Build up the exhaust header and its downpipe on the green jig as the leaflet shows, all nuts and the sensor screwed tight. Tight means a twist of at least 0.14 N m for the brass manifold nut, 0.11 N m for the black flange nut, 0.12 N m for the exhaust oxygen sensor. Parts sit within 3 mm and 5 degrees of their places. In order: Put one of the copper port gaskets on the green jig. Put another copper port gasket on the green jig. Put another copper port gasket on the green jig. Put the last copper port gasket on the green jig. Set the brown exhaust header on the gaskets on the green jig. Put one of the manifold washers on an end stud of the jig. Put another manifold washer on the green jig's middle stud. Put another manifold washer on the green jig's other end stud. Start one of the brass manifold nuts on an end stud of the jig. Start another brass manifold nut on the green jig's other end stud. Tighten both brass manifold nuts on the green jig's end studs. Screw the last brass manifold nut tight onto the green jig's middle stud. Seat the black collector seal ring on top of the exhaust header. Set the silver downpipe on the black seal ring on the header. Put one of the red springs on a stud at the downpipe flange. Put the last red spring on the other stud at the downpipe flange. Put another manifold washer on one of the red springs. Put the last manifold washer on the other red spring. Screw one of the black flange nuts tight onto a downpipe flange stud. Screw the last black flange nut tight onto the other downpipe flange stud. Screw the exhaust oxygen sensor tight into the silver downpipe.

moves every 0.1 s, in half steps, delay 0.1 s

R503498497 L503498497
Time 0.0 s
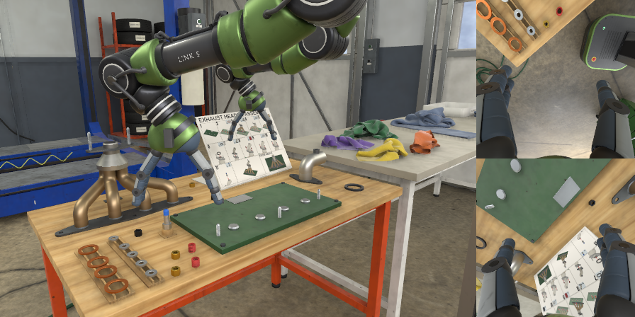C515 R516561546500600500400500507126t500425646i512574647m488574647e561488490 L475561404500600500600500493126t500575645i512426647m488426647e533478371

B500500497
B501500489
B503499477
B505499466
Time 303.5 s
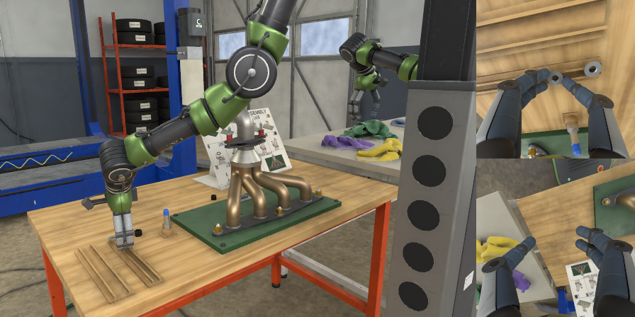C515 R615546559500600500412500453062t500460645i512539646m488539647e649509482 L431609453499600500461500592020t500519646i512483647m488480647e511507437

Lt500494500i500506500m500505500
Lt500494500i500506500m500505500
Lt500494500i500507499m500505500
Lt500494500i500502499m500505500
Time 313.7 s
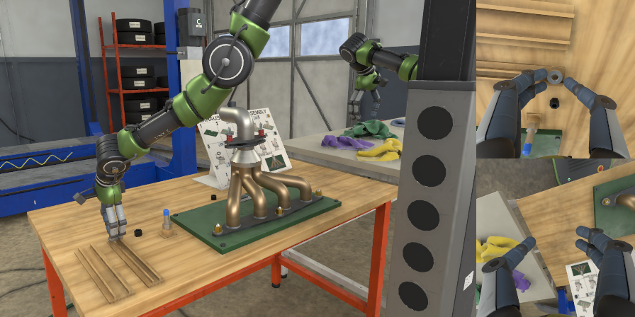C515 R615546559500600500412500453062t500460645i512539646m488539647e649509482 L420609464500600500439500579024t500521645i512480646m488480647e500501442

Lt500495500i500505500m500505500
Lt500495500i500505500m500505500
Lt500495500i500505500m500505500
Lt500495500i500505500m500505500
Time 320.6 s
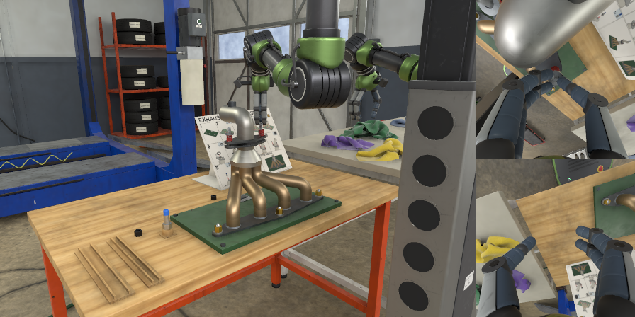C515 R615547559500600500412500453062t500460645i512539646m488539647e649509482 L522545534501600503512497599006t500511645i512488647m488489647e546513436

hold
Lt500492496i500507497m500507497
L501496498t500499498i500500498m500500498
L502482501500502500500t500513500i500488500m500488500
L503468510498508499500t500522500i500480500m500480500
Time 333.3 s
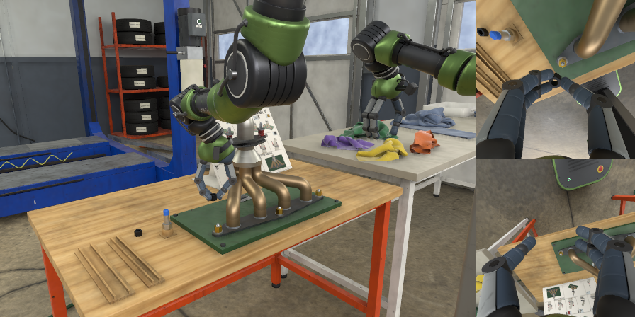C515 R600546480500600500412500453062t500460645i512539646m488539647e634508403 L487583465491600500599509504009t500515644i512489646m488489646e514507389

hold
L503480515
L508456532500498500500
L514420560500496500500
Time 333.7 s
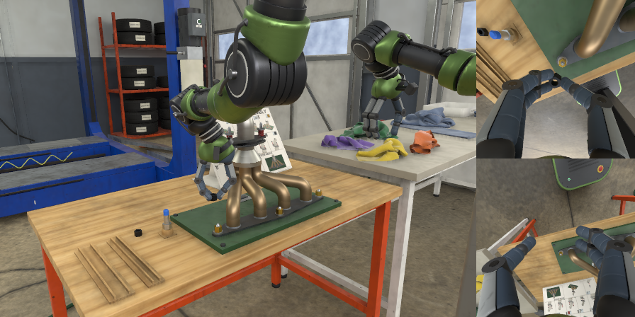C515 R600547481500600500412500453062t500460645i512539646m488539647e634509404 L487583465491600500599509504009t500515644i512489646m488489646e514506390

L519394583500494500500
L521374603501494498500
L524368615501494498500
L526366622500494497500
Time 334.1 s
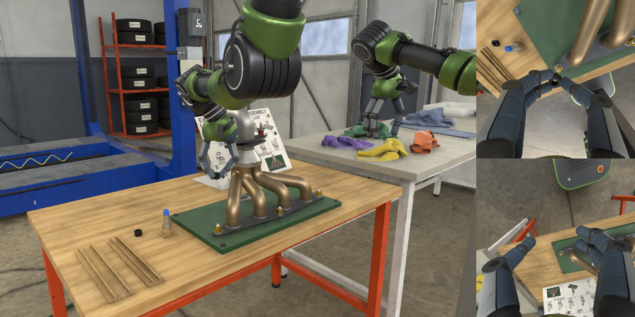C515 R600546480500600500412500453062t500460645i512539646m488539647e634509403 L490569476490600500599510507009t500515644i512489646m488489646e513503397

L527368628500492497500
L528374629500492497500
L528384629501492498500
L525406617501494498500
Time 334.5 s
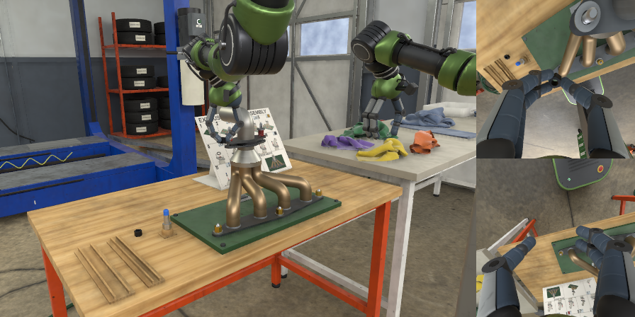C515 R600547481500600500412500453062t500460645i512539646m488539647e634509404 L493549496492600499599508510009t500515644i512489646m488489646e510493413

L521428596501494498500
L515456562
hold
L503490510
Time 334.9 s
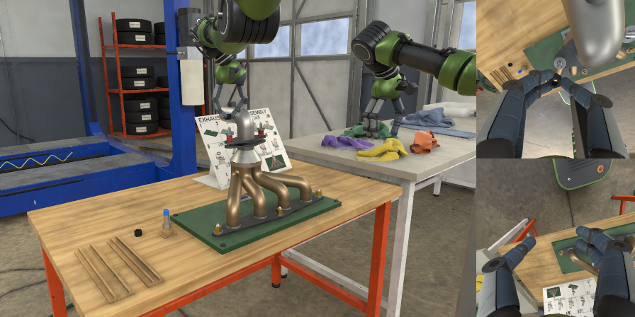C515 R600547481500600500412500453062t500460645i512539646m488539647e634508403 L497536513492600499599508514009t500515644i512489646m488489646e509479428

hold
hold
hold
L501516498503500502500t500488495i500511495m500510496
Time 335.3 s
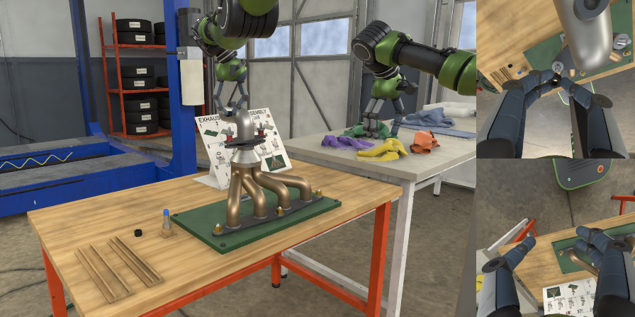C515 R600547480500600500412500453062t500460645i512539646m488539647e634508403 L497535514493600499599507514009t500515644i512489646m488489646e509478429

L503532500t500487495i500512495m500511496
L501542498503500502500
L501542498
L500534497
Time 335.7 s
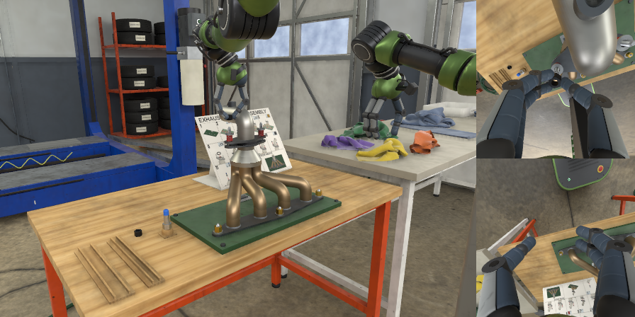C515 R600547481500600500412500453062t500460645i512539646m488539647e634508403 L498539514492600500599508514009t500515644i512489646m488489646e509478429

L501528496
L500522497
L501524496
L500520497
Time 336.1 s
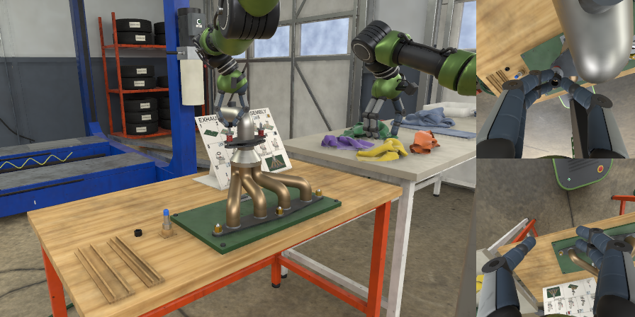C515 R600547481500600500412500453062t500460645i512539646m488539647e634508403 L497544514491600501599508514009t500515644i512489646m488489646e509478429

L500516497500506500500
L500508497502534501500
L501504496502568504500
L502500494503606510500t500486494
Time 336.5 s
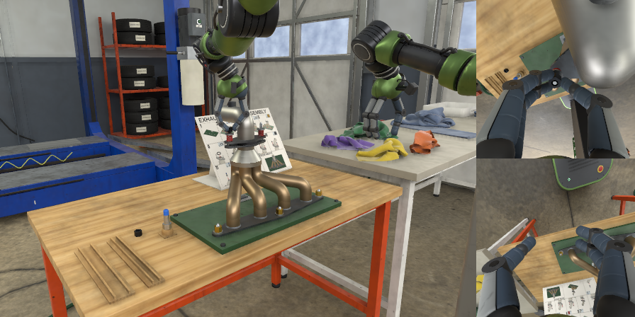C515 R600547480500600500412500453062t500460645i512539646m488539647e634508403 L497547514491600501599509510009t500515644i512490646m488489646e509477430

L502500491503634515500
L502500491505650517500
L500498490505658514500
L499498492505660509500
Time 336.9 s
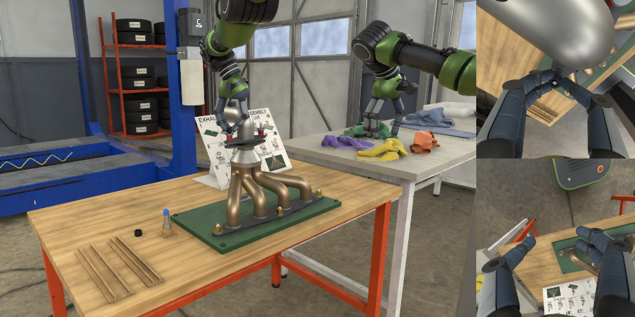C515 R600547480500600500412500453062t500460645i512539646m488539647e634509403 L497547514488599508591514461008t500515644i512490646m488489646e510470436

L496498492503660505500
L495498493502660504500
L494498495500662503500
L492498497500662503500
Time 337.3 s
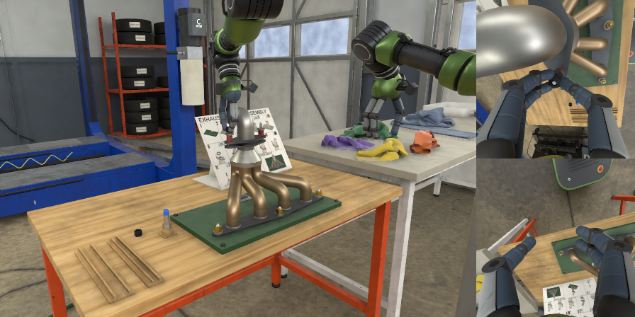C515 R600547480500600500412500453062t500460645i512539646m488539647e634509403 L497547514497598520521521404008t500514644i512489646m488489646e513468437

L494498498500662503500
L494498501500662503500
L496498502499662504500
L498498503496662512500
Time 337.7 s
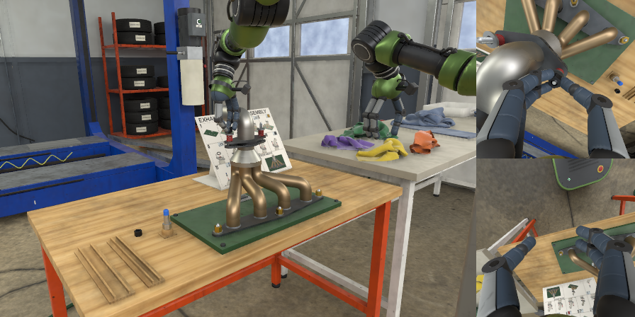C515 R600547480500600500412500453062t500460645i512539646m488539647e634509403 L497547514514598516441521422008t500514644i512489646m488489646e516472435

L499500504495662519500
L502500504498662522500
L502500504502660517500
L502500504504660511500
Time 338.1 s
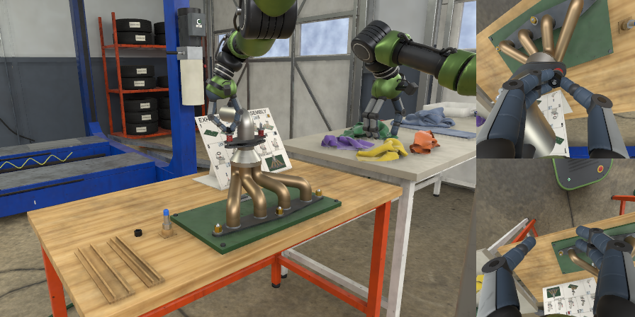C515 R600547480500600500412500453062t500460645i512539646m488539647e634508403 L497547514515599500401515494008t500514644i512489646m488489646e519479430

L503500502505658507500
L502500501505648504500
L502500501503628502500
L502500501504588501500
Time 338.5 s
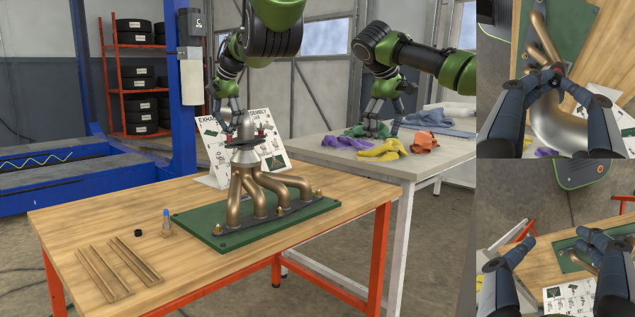C515 R600547480500600500412500453062t500460645i512539646m488539647e634509403 L497548515508599492423512562008t500514644i512489646m488489646e520488422

L502500501504550501500
hold
hold
hold
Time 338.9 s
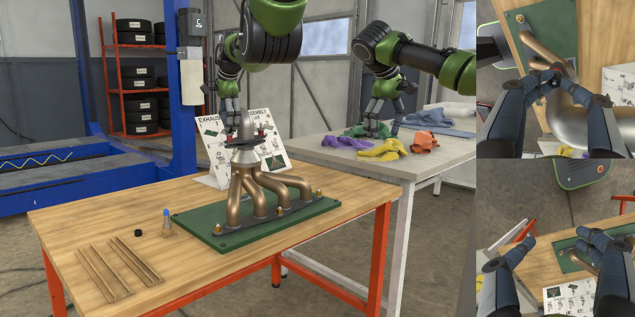C515 R600547480500600500412500453062t500460645i512539646m488539647e634509403 L497548515503599490460510591008t500514644i512489646m488489646e519490419

hold
L500500500500500500500t500490496i500508497m500509497
Lt500497499i500503499m500503499
Lt500501500i500499500m500499500
Lt500502500i500498500m500498500
Lt500503500i500497500m500497500
L500498497501494498500t500504500i500497500m500497500
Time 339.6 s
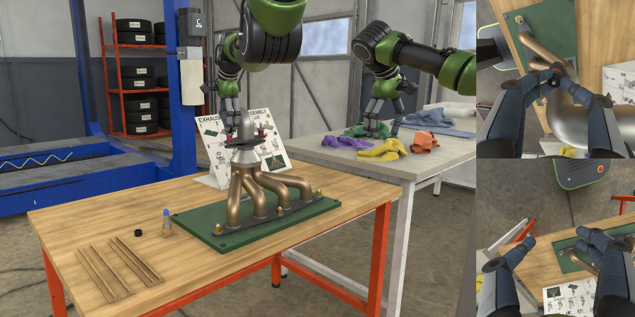C515 R600547480500600500412500453062t500460645i512539646m488539647e634509404 L497548515503600490462510592011t500515644i512487647m488487647e519490419

L500490497501468498500t500503500m500497500
L498484496500436500500t500500499i500498500
L498484496500398500500t500499500i500499499
L498488496500374500500
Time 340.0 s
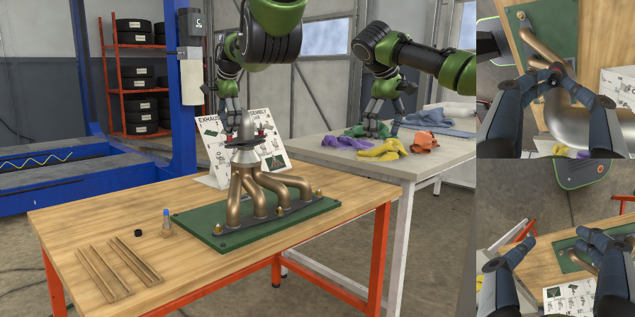C515 R600547481500600500412500453062t500460645i512539646m488539647e634509403 L497547515505599491451510586018t500519644i512483647m488483647e519490420

L498494496500358500500i500498500m500498500
L498496496498352499500t500501501
L497496495499350492500t500501501m500498500
L495496493500350484500
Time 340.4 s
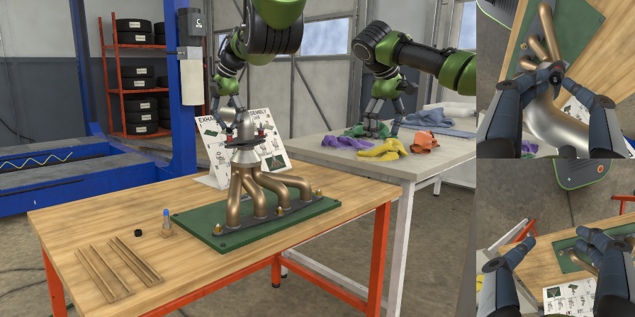C515 R600547481500600500412500453062t500460645i512539646m488539647e634509403 L497546515511599496407512534020t500518644i512482646m488482647e520485425

L496496492502350484500t500501500i500499500
L497496490503350487500t500501500
L502496491502348494500t500501500
L503496492500348497500
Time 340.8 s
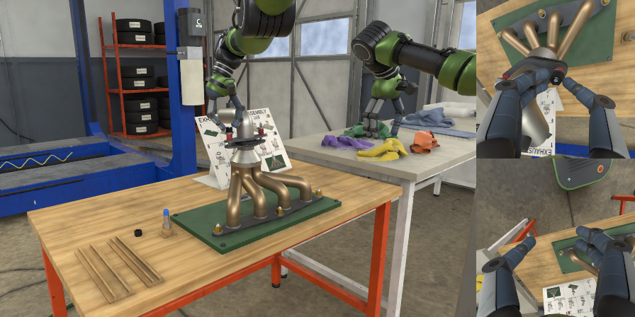C515 R600547481500600500412500453062t500460645i512539646m488539647e634508403 L497546514517598507408519467021t500519645i512481646m488481647e517477432

L505498494498348499500m500498500
L505496494498350499500
L505496494498350499500t500501500
L507498495498350499500i500498501
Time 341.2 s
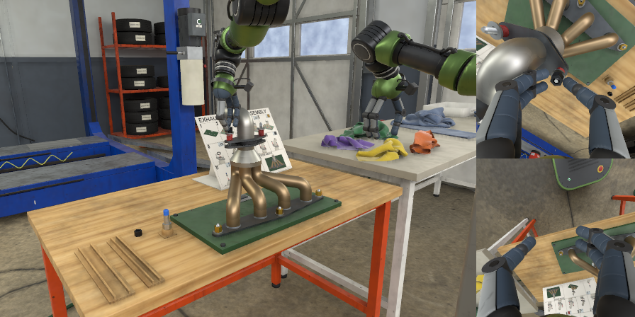C515 R600547481500600500412500453062t500460645i512539646m488539647e634508403 L497546514507598520470521407022t500520645i512482646m488480647e515471436

L508498496497350498500
L507498498495350496500
L504502498492350494500
L503506500492350491500
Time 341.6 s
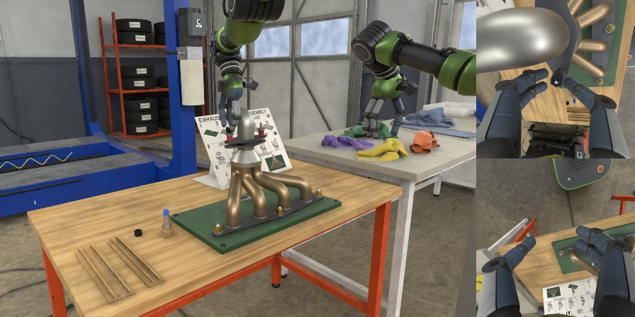C515 R600547481500600500412500453062t500460645i512539646m488539647e634508403 L498546514491598518546520413024t500521645i512480647m488480646e513469437

L501510498493362487500
L501510498494378485500
L500508497496416486500
hold
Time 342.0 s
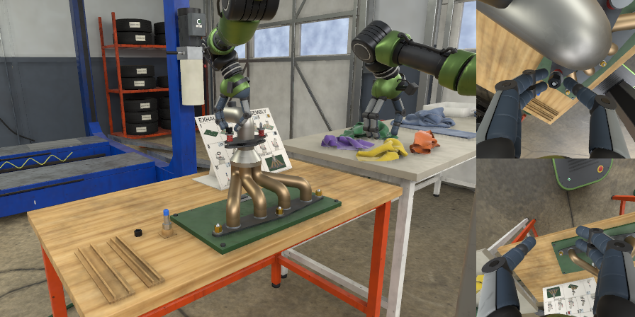C515 R600547481500600500412500453062t500460645i512539646m488539647e634508403 L498547515487599505594514468024t500521645i512480647m488480646e510469436

hold
L500498497501494498500
hold
hold
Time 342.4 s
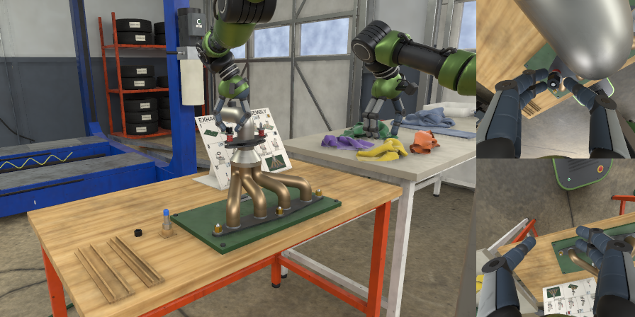C515 R600547481500600500412500453062t500460645i512539646m488539647e634508403 L498548515490599502599510487024t500521645i512480647m488480646e509470435

L501498496
hold
hold
L502498494500498500500t500497500i500505499m500504500
L501498493t500496500i500506499m500505500
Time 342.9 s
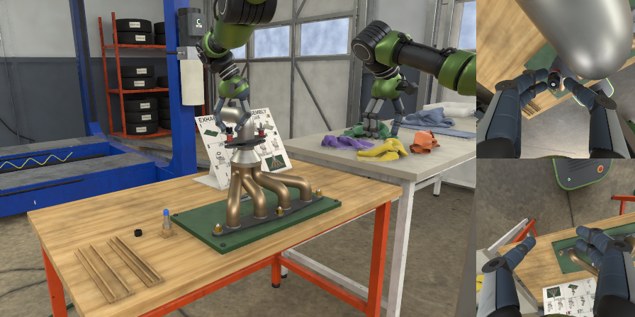C515 R600547481500600500412500453062t500460645i512539646m488539647e634508403 L498548515490599502599510488024t500521645i512480647m488480646e509471435

L501498493499496502500i500506500
Lt500496500i500504500m500499500
Lt500496500i500505500
Lt500496501i500505500m500499500
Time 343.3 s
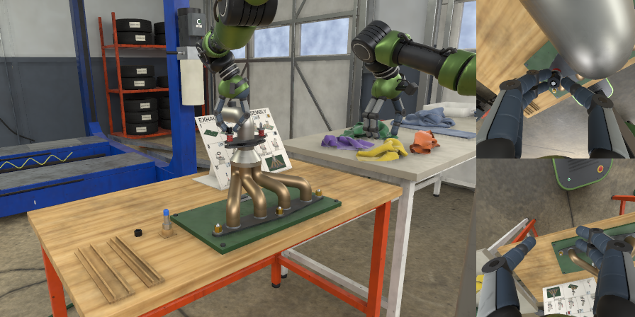C515 R600547481500600500412500453062t500460645i512539646m488539647e634508403 L498548514489599501599511489015t500516645i512485647m488483647e509472434

Lt500496501i500506500
L501498496500504500500t500501500i500507499
L501498493502530504500i500508499
L501498493504564508500i500509499
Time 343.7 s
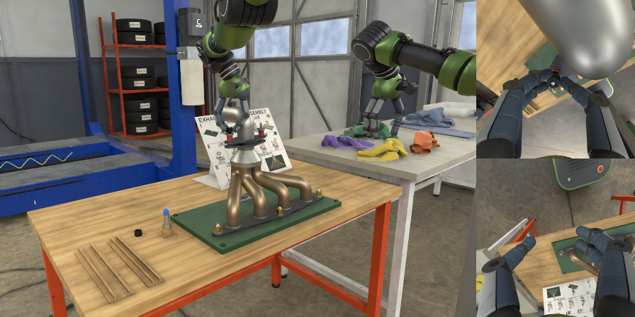C515 R600547481500600500412500453062t500460645i512539646m488539647e634508403 L498548514489599501599511489013t500514646i512487648m488482647e509472434

L502498491506602512500t500495498i500505498m500503499
L503498490506628512500t500488496i500508496m500507498
L501498488507642511500t500482493i500512493m500511496
L496496489505648507500i500513494
